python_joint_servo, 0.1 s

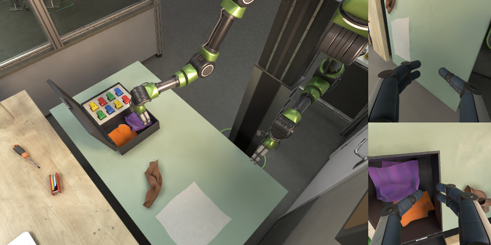R joints 11 18 73 -28 -86 -100, 568 -336 974, -1 21 -98, 0 98 21, 26, tips 0 -22 146, 12 21 147, -12 21 147. L joints 3 -43 124 0 -79 -4, 285 226 977, 67 -1 -74, -74 0 -67, 35, tips 0 27 146, 12 -25 147, -12 -26 147. Torso joints 841. Base. Camera 927 346 2084, -39 -39 -83, -74 67 3
right.servo_j([0.184, 0.319, 1.272, -0.485, -1.507, -1.747])
right.gripper.move(0.026)
right.move_thumb(0.000, -0.022, 0.146)
right.move_index(0.012, 0.021, 0.147)
right.move_middle(-0.012, 0.021, 0.147)
left.servo_j([0.061, -0.742, 2.157, 0.005, -1.379, -0.070])
left.gripper.move(0.035)
left.move_thumb(0.000, 0.027, 0.146)
left.move_index(0.012, -0.025, 0.147)
left.move_middle(-0.012, -0.026, 0.147)
torso.move(0.841)
base.move(0.000, 0.000, 0.000)

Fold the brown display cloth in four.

right.servo_j([0.181, 0.314, 1.283, -0.463, -1.518, -1.728])
right.gripper.move(0.027)
left.move_thumb(0.000, 0.026, 0.145)
left.move_index(0.012, -0.026, 0.147)
